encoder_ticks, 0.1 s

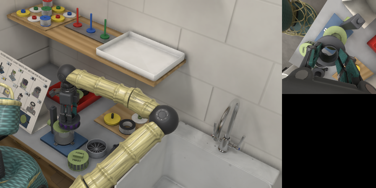R joints 125 32 85 117 -57 -90 -15, 530 2 189, -1 -2 -100, 99 15 -1, 53. Torso joints 399. Base. Camera -576 -673 1261, 78 23 -58, 35 -93 10
3468,2415,3019,3383,1398,1020,1881,53,399,0,0,2048

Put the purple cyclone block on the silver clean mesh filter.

3462,2371,3018,3357,1392,1037,1895,46,398,0,0,2048
